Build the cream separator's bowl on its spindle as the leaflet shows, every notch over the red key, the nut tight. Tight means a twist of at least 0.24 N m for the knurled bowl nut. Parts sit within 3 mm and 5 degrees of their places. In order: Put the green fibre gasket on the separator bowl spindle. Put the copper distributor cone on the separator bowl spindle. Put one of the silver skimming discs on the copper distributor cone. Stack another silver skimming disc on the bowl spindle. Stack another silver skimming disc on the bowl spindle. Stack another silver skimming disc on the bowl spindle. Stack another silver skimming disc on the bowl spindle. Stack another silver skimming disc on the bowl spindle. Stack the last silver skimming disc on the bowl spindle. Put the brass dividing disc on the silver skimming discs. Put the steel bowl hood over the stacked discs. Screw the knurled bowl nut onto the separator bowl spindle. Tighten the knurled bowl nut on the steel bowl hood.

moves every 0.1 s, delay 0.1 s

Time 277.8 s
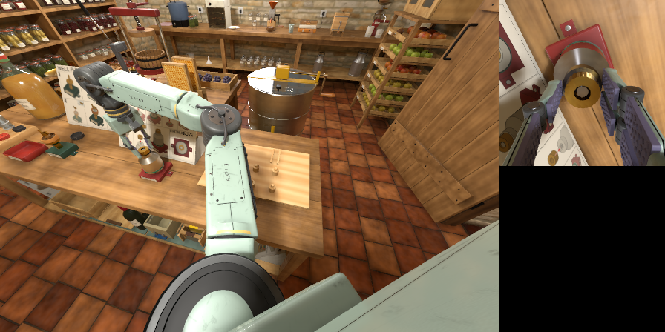C548 R402607368500600500439500421039e485563335 E478548

hold
hold
R500500500500512500500
R500500500500534500500
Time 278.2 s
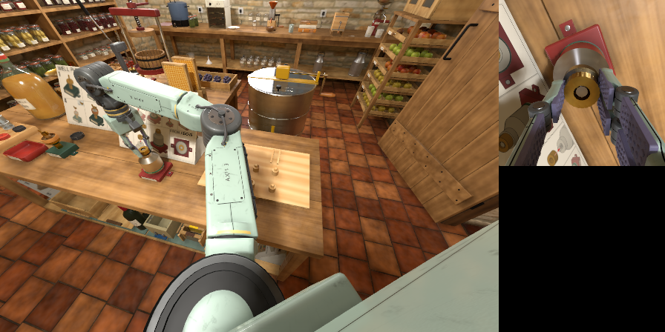C548 R402607367500600500438500422034e485563335 E478548

R500500500500549500500
R500500500500555500500
R500500500500554500500
R501500500500556500500e501499500
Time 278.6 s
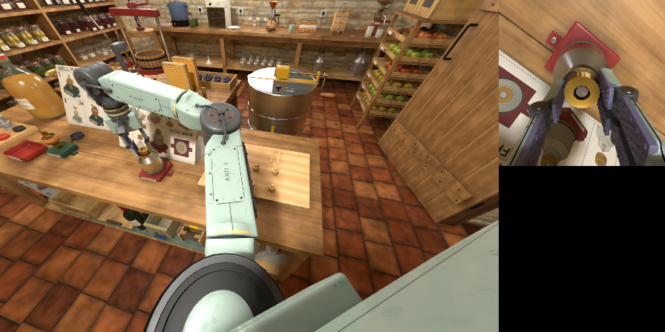C548 R402607367500600500405500470034e485562335 E478548

R501500500500555500500
R501500500500554500500
R501500500500554500500
R501500500500555500500
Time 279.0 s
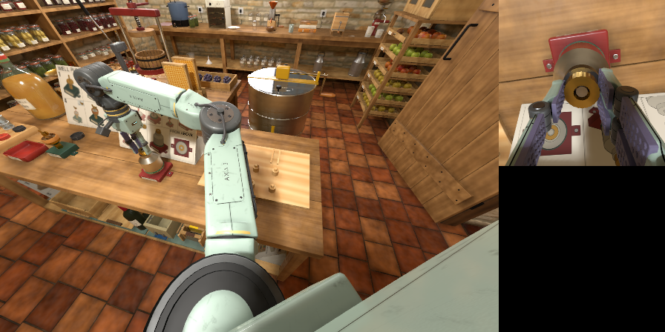C548 R402607367500600500418500557034e485561335 E478548

R501500500500554500500
R501500500500556500500
R501500500500556500500
R501500500500555500500
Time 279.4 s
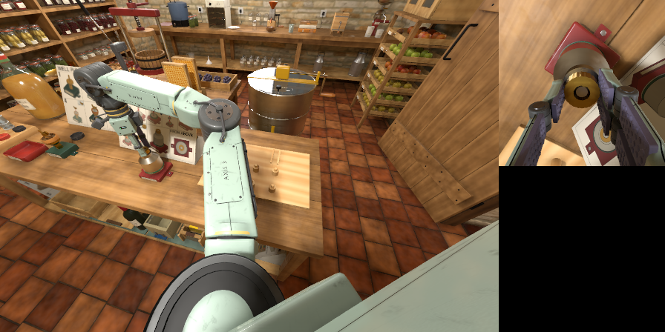C548 R402607367500600500473500596034e485559334 E478548

R501500500500555500500
R501500500500554500500
R501500500500555500500
R501500500500555500500
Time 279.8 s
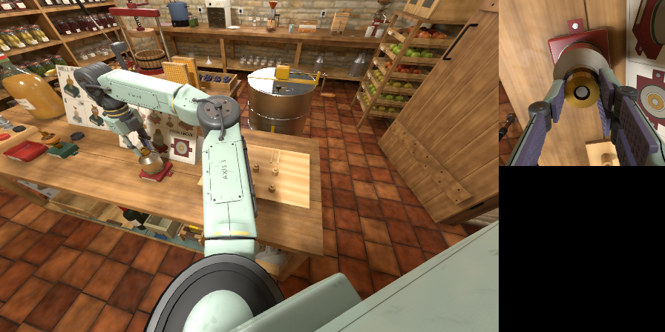C548 R402607367500600500551500586034e485557334 E478548

R501500500500555500500
R501500500500555500500e501497499
R501500500500556500500
R501500500500555500500
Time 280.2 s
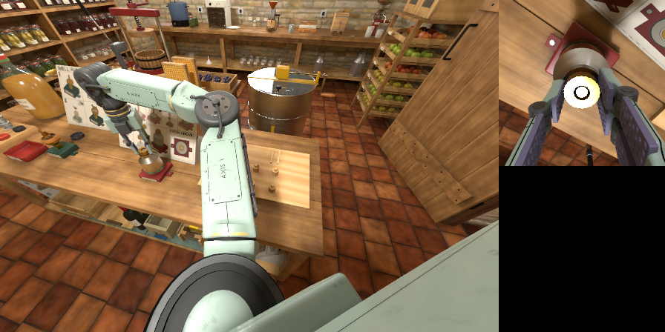C548 R402607367500600500597500523034e485555333 E478548

R501500500500554501500
R500500500500554501500
R500500500500555500500
R500500500500555500500
